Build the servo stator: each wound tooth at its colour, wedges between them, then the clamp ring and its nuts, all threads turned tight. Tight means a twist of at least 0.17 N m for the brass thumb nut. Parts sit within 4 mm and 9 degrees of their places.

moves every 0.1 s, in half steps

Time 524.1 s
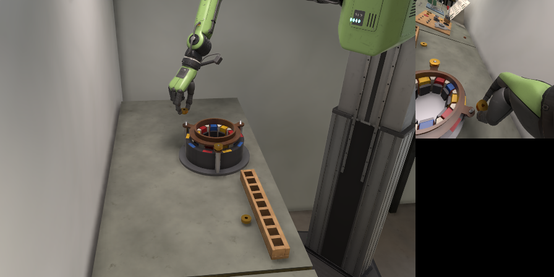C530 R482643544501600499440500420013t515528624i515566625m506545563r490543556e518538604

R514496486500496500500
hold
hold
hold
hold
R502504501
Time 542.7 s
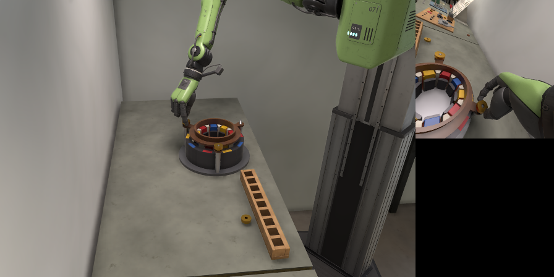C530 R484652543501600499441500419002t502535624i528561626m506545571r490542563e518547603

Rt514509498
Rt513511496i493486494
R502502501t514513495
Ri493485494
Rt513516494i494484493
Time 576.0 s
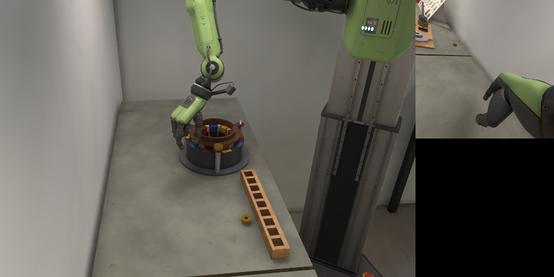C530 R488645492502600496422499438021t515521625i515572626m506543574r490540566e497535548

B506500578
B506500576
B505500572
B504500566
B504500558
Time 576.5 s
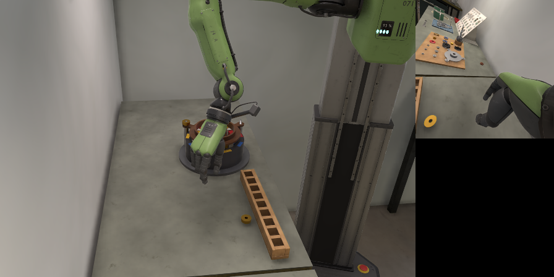C530 R503645453503600497442499419021t515521625i515572626m506543574r490540566e497535509

B504500548
R499500502 B503500537
B502500526
B501500514
R499498504
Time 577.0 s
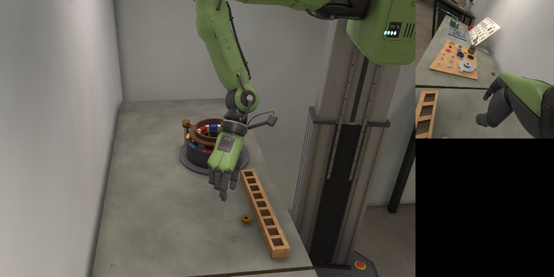C530 R514645436504600497453499412021t515521625i515572626m506543574r490540566e501535492

hold
hold
R500500500
hold
hold
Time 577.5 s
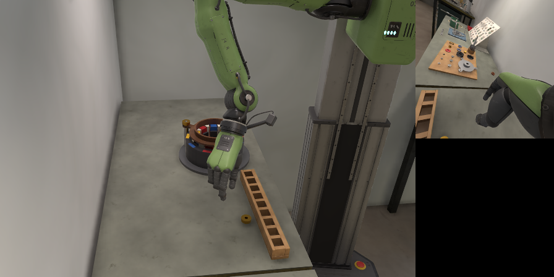C530 R513645437504600497452499412021t515521625i515572626m506543574r490540566e500535493

hold
R505500504502492501500t500496500i499503500
R512500507504482501500i499504500
R517502511504472501500i500504500
R521504512504466501500
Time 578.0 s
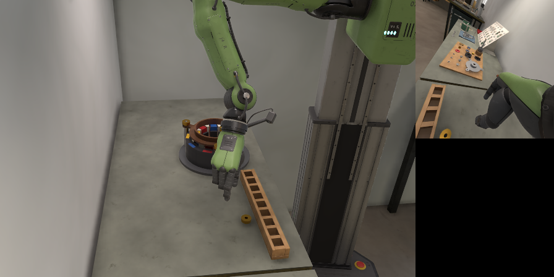C530 R516646439503600500466501406027t515518625i515576626m506543574r490540566e499537497

R522506515502464501500
R524506515502464501500
R523508517500464500500
R523510517500464500500
R523510517499464502500
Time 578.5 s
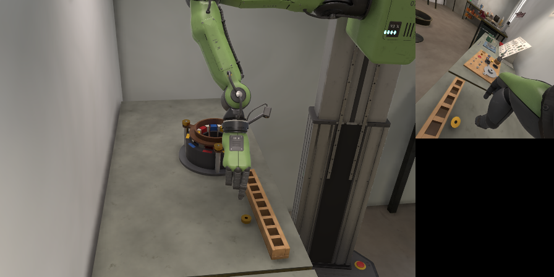C530 R522648443502600502500502400027t515518625i515577626m506543574r490540566e497542507

R525512518499464502500
R525512520497464501500
R522512521497466501500
R517508517497474501500
R511506510500482500500
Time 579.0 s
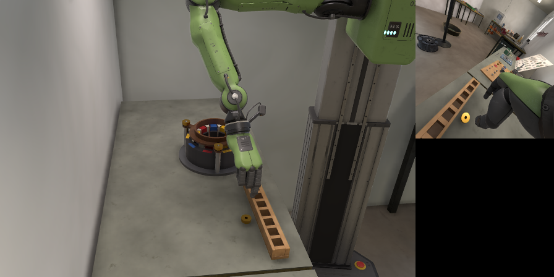C530 R528650448500600500528500404027t515518625i515577626m506543574r490540566e497546512

R507502505500492500500
R502500501
R500500500500500500500
hold
hold
hold
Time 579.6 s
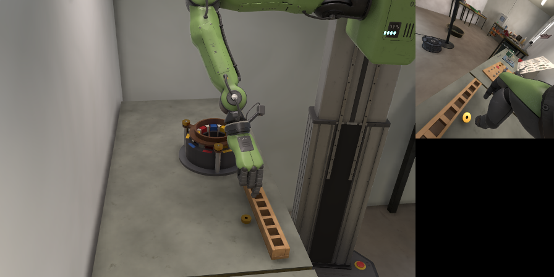C530 R528651448500600500530500405027t515518625i515577626m506543574r490540566e497546512

R502504501
R502516501e499516502
R500532500e499534502
R500546500e500544504
R501556498e500550506
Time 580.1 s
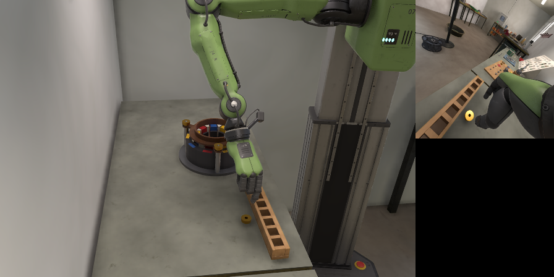C530 R528657449500600500530500405027t515518625i515577626m506543574r490540566e497552513

R501556496e500550506
R501554496e500548504
R504546495e501542498
R504534495e501532492
hold
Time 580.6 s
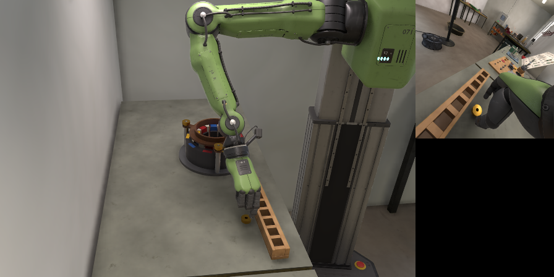C530 R528668449500600500530500405027t515518625i515577626m506543574r490540566e497565512

hold
hold
hold
hold
R499500497
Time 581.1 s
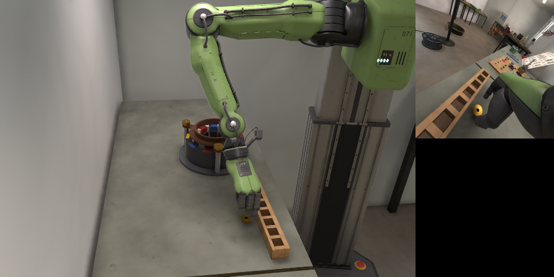C530 R528669449500600500530500405027t515518625i515577626m506543574r490540566e497565512

R497500497
hold
hold
hold
R501504498
R501518498e501518498
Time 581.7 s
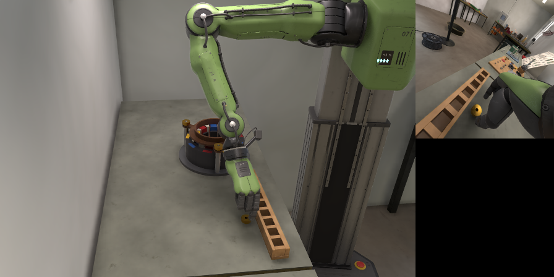C530 R527669448500600500530500405027t515518625i515577626m506543574r490540566e497565512

R502532501e500532500
R502540501e500540500
R500534500e501534498
R501518498e501518498
hold
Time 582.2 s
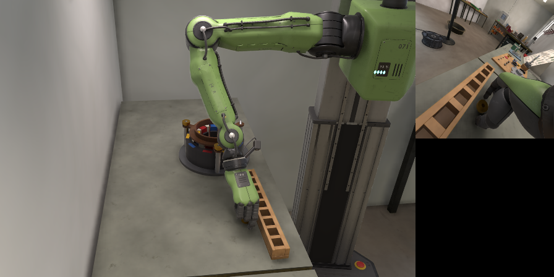C530 R527677448500600500530500405027t515518625i515577626m506543574r490540566e497573512

hold
hold
hold
Rt501504500i500497500
Rt501507500i500494500
Rt500507500
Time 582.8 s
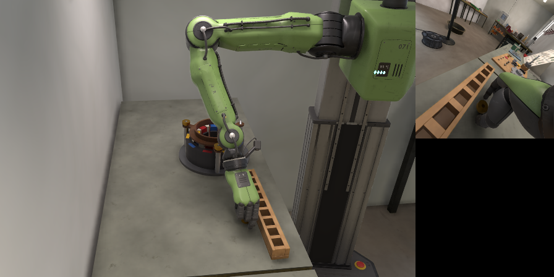C530 R528677448500600500530500405023t515521625i515574626m506543574r490540566e497573512

Rt500505500i500494500
Rt500505500i500494500
Rt500505500i500494500
Rt500505500i500494500
Rt500502499i500497499
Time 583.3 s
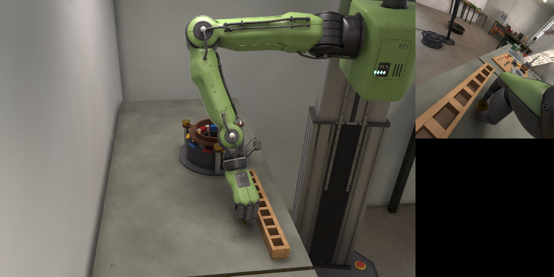C530 R528677448500600500530500405013t515527625i515567626m506543574r490540566e497573512

Rt501508497i501491497m500500498r500501498
Rt501515495i502485495m500500497r500500497
Rt501518495i502483495
Rm500500497r500500497
Rm500500497r500500497
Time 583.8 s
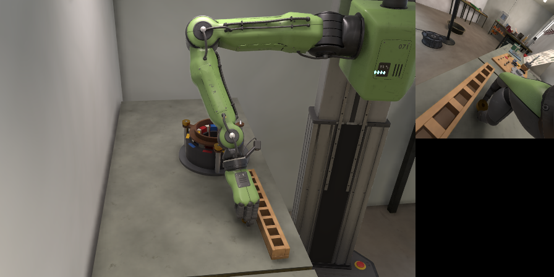C530 R528677448500600500530500405011t515529624i515565625m506544571r490540563e497573512

Rm500500497
Rm500500497r500501497
hold
R500494500m500500497r500501497
R500484500e500484500
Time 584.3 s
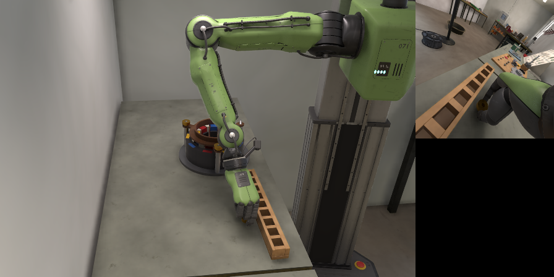C530 R528676448500600500530500405011t515529624i515565625m506544566r490541558e497572512

R500472500m500500497r500501498e500472500
R502460501e501462498
R501448503e500454496
R499442502m500501498r500501499e500450494
R499444502e500452496
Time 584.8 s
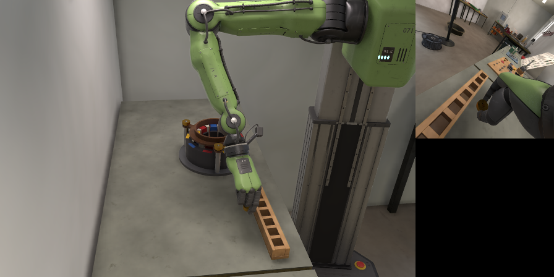C530 R528665447500600500530500405011t515529624i515565625m506544563r490543556e497562511

R499446504e501454498
R498448506e500456500
R498448506e500456500
R498446506e501454498
R498448506e500456500
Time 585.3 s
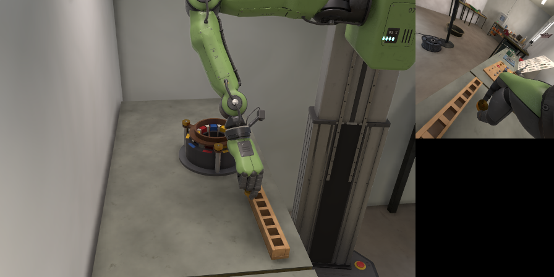C530 R528654447500600500530500405011t515529624i515565625m506545562r490543556e497549511

R498446506e501454498
R498446506e501454498
R498446506e501454498
R498450506e500456500
R498456506e500460504
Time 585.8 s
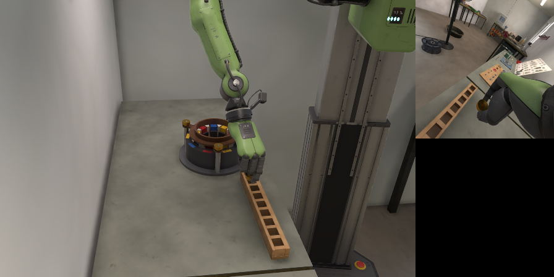C530 R528640448500600500530500405011t515529624i515565625m506545562r490543556e497536511

R498470506e500470506
R499486504e500486504
hold
hold
hold
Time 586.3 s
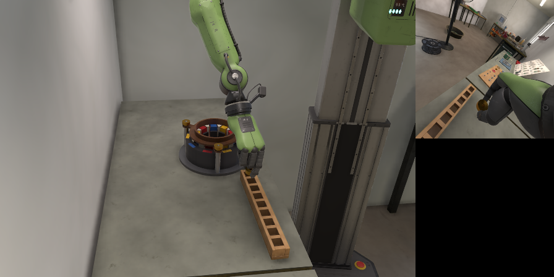C530 R527637448500600500530500405011t515529624i515565625m506545562r490543556e497533512

hold
hold
B500500508
B500500525
R501498496 B500500544
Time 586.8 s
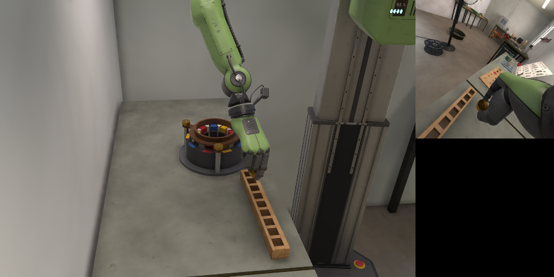C530 R531637444500600500535500406011t515529624i515565625m506545562r490543556e498533508

R504498495 B500500554
B500500554
B500500543
B500500525
B497500507
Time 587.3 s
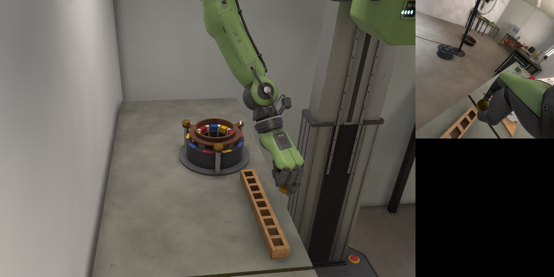C530 R546637430500600500548500412011t515529624i515565625m506545562r490543556e503532487

R497500503 B488500499
B476500498
B463500499
R501496509 B452500499
B444500500
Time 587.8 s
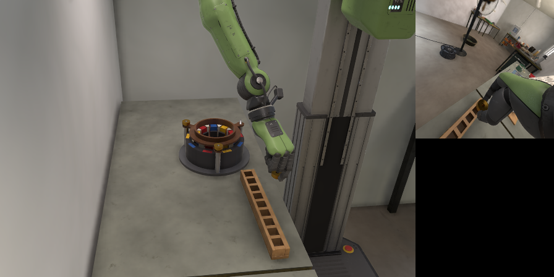C530 R543637448500600500548500412011t515529624i515565625m506545562r490543556e501532502

B439500500
B436500500
B437500500
B439500500
B445500500
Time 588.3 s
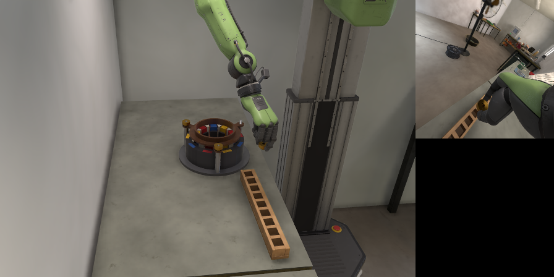C530 R539637482500600500548500412011t515529624i515565625m506545562r490543556e497533535

B453500500
B464500500
B477500500
B489500500
B498500494
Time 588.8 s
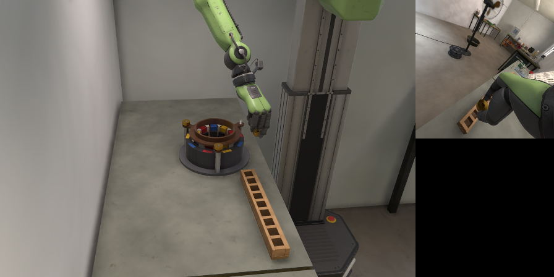C530 R538637496500600500548500412011t515529624i515565625m506545562r490543556e496533552

B501500479
B501500461
R498500506 B500500446
B500500437
B499500433
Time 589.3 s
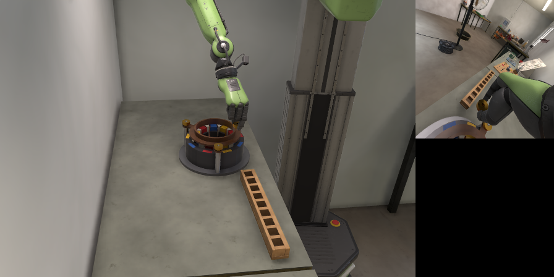C530 R522637511500600500532500405011t515529624i515565625m506545562r490543556e491533571

B500500435
B500500442
B500500454
B500500469
B500500486
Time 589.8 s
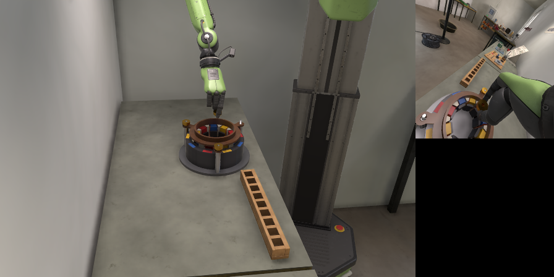C530 R509637529500600500515500401011t515529624i515565625m506545562r490543556e489533596

R501498496
hold
hold
hold
hold
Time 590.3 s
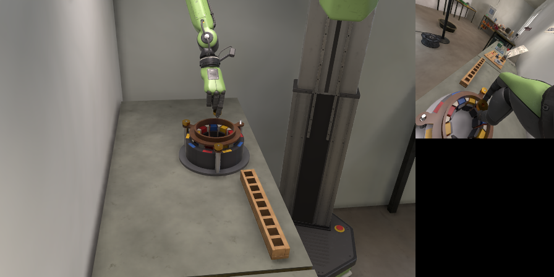C530 R509637529500600500515500401011t515529624i515565625m506545562r490543556e489533597

R517506513500494500500
R537512526500488500500
R554516539501482498500
R563516549501478498500t500516496
R567516555501476498500
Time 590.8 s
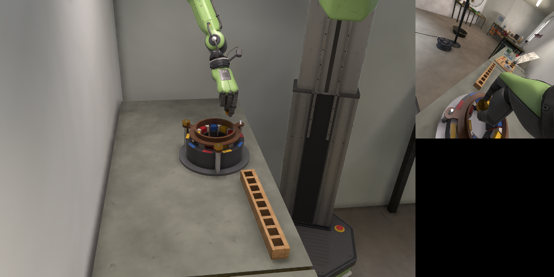C530 R519640537501600500527500404011t515529624i515565625m506545562r490543556e490537602

R563514553501478498500
R549512541501482498500
R533506527500488500500
R517502513500494500500
R505500504501498498500
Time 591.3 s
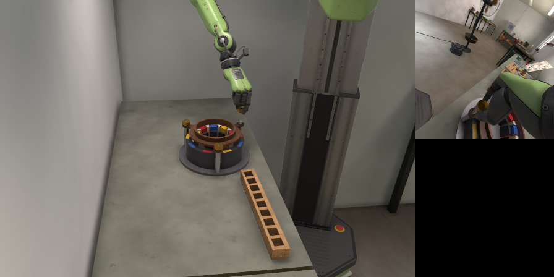C530 R531643546501600500540500409011t514529624i515565625m506545562r490543556e491540608

hold
hold
hold
R500504500t503516495
R500514500e501516503
R500524500e501526503
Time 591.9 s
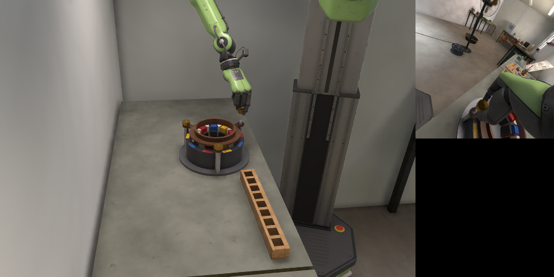C530 R531644546502600500541500409011t515529624i515565625m506545562r490543556e491541608

R501524498e500526500
R501514498e500516500
hold
hold
hold
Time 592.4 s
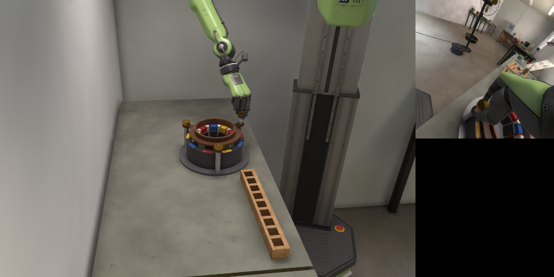C530 R531647546502600500541499409011t515529624i515565625m506545562r490543556e491545608

hold
R500502500
R500504500
R500506500
R500508500
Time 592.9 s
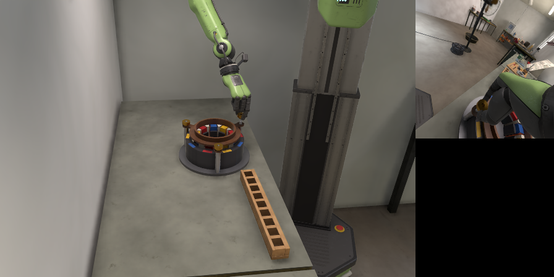C530 R530648546502600500541500409011t515529624i515565625m506545562r490543556e491545608

R502508501
R503508499
R501508498
R500508500
R500508500
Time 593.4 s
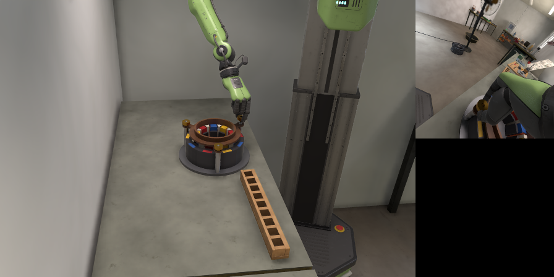C530 R530650546502600500541500409011t515529624i515566625m506545562r490543556e491548608

R500508500
R500506500
R502504501
R502504501
hold
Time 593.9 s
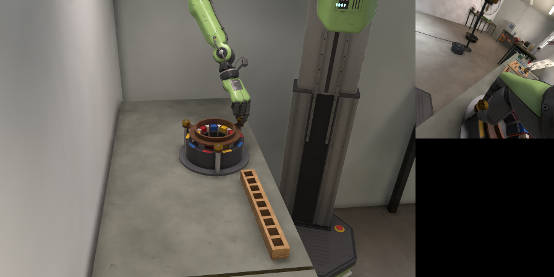C530 R530652546502600500541500409011t515529624i515566625m506545562r490543556e491549608

hold
hold
Rt501511497i502489497m500500501r500500501
Rt500497500i500503500m500500502r500499502
Rt498495500i501505500m500500503r500499503
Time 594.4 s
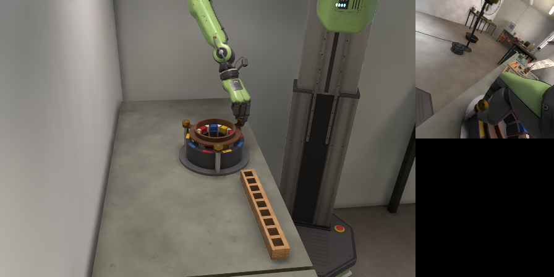C530 R530652546502600500541500409013t515528624i515568625m506545564r490542557e491550608

Rt493497500i506503500
Rt488501500i512498500m500500503r500500502
Rt485506500i514494500
Rt489508500i511492500r500500502
Rt498511500i503490499m500500501
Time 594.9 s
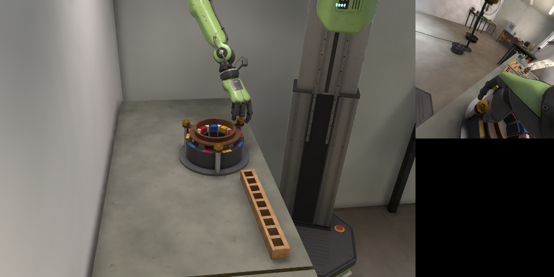C530 R531652546502600500541500409008t498531624i531563626m506545567r490542560e491550608

Rt508515499i495486497
Rt514517497i492483494m500500501
Rt515510498i492486495
Ri493487495r500500501
Rt514510498i492487495m500500501
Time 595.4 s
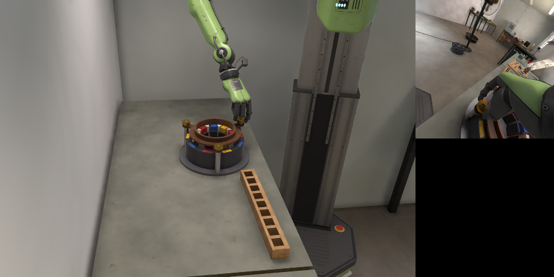C530 R531652546502600500541499409004t504534625i527562626m506545568r490542561e491550608

Rt514513496i493486494
Rt514514495
Rt513516494i494484493
Rt512517494
Rt511518494i496482494
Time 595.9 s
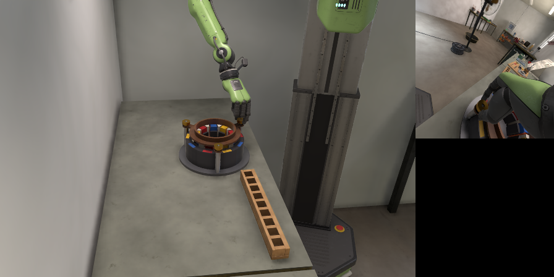C530 R530652546502600500541499409010t512530625i519565626m506545569r490542562e491550608

Rt509519493
Rt501499499i497501500
Rt500496499i498503499
Rt499495500i499504500
Rt496497500i504502500
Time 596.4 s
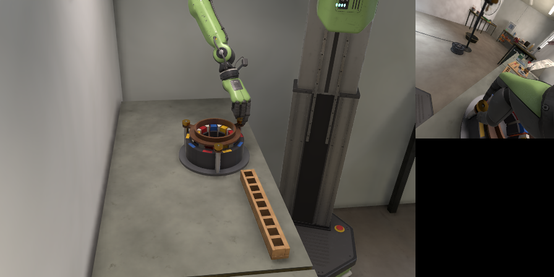C530 R531652546502600500541499409016t515526624i515570626m506545569r490542562e491550608

Rt490501500i510499500
Rt485505500i514495500
Rt486508500i513493500
Rt494509500i506492499
Rt505513499i498488497
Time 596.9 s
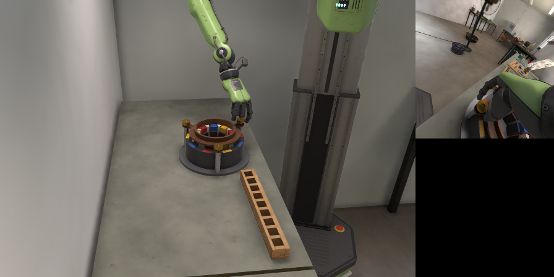C530 R531652546502600500541500409005t499533624i531562625m506545569r490542562e491550608

Rt513517498i492483495
Rt515511499i492486496
hold
Rt514510498i493487495
Rt513512496i493486494
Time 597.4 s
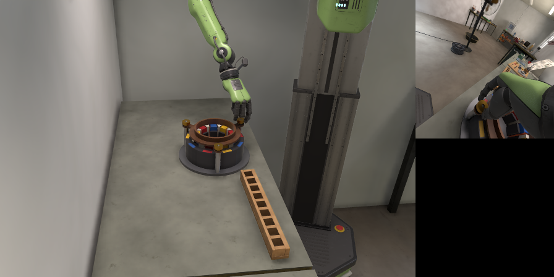C530 R531652546502600500541500409004t504534625i527562626m506545569r490542562e491549607

Rt514514495i493485494
Rt513515494i493485493
Rt513517494
Ri496483493
Rt509519493i498482494
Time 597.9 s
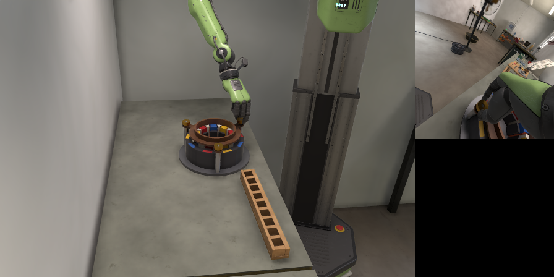C530 R530652546502600500541500409010t514530625i517566625m506545569r490542562e491550608

Rt501500499i496500500
Rt499497499i498502500
Rt499495500i500504500
Rt497497500i502503500
Rt492499500i508501500
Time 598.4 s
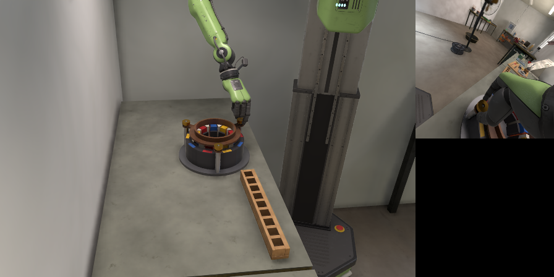C530 R531652546502600500541500409017t514525624i516570626m506545569r490542562e491550608

Rt487504500i513497500
Rt485507500i514493500
Rt490509500i509492500
Rt500511499i501489498
Rt510516498i494485496
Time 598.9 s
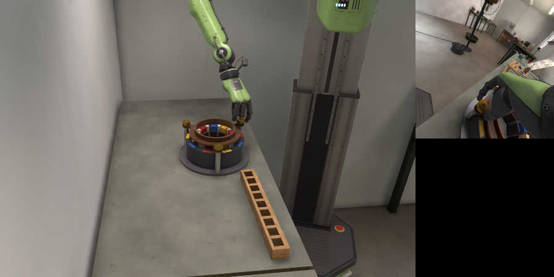C530 R531652546502600500541500409004t499534625i531562625m506545569r490542562e491550608

Rt514517497i491483494
Rt515510499i493487496
Rt515510498i493487495
hold
Rt514512496i493485494
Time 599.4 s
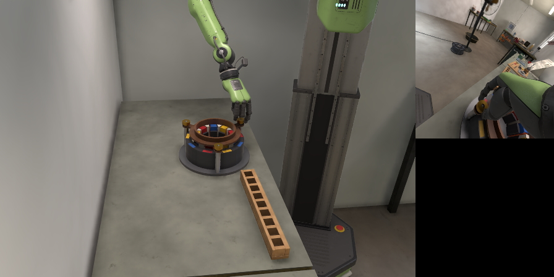C530 R531652546502600500541500409005t505533625i527562626m506545569r490542562e491549607

Rt514514495i493485494
Rt513516494i493484493
Rt512517493
Rt511519493i497482493
Ri499482494
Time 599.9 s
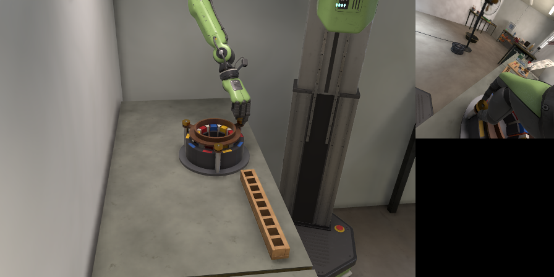C530 R530652546502600500541500409011t515530625i517566626m506545569r490542562e491550608

Rt501499500i497501500
Rt499496500i499504500
Rt497495500i500504500
Rt494497500i505502500
Rt488501500i511498500
